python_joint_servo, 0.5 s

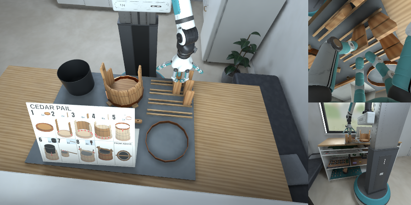R joints -30 41 103 0 36 34, 520 268 989, 0 0 -100, 100 -6 0, 24, tips 0 -20 146, 113 -37 129, 11 16 147, -12 16 147, -112 -36 129. Torso joints 841. Base. Camera 1164 150 1704, -56 -1 -83, -3 100 2
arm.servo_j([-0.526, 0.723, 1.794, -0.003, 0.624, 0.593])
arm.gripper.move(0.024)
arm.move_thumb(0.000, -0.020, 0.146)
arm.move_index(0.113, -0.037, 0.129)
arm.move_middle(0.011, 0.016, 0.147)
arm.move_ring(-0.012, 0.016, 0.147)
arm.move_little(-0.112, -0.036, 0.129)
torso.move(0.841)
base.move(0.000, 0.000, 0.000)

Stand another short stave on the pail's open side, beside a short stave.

arm.servo_j([-0.524, 0.807, 1.771, 0.006, 0.565, 0.577])
arm.gripper.move(0.008)
arm.move_thumb(0.000, -0.012, 0.146)
arm.move_index(0.113, -0.036, 0.129)
arm.move_middle(0.006, 0.008, 0.147)
arm.move_ring(-0.007, 0.009, 0.147)
arm.move_little(-0.112, -0.037, 0.130)
